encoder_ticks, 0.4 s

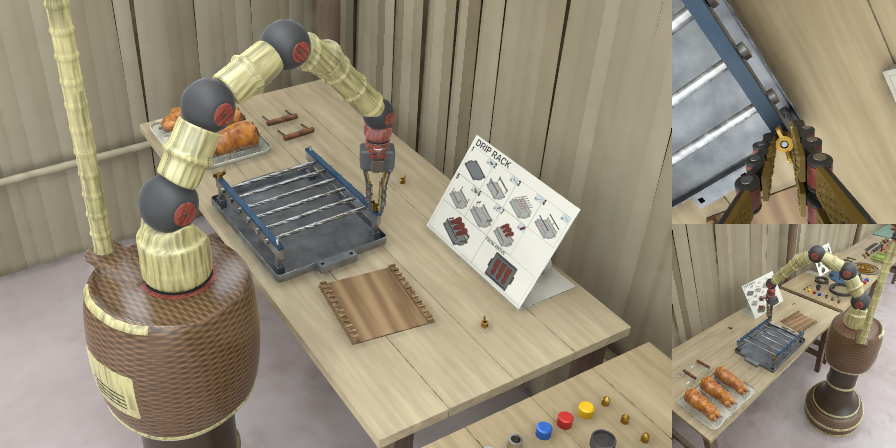R joints 5 34 28 77 0 42 133, 678 -59 128, 0 0 -100, 67 -74 0, 15. Torso joints 282. Base. Camera -868 -1259 1462, 61 53 -58, 66 -75 0
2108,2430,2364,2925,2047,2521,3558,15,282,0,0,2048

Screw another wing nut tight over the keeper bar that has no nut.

2106,2428,2366,2924,2042,2519,3976,8,282,0,0,2048
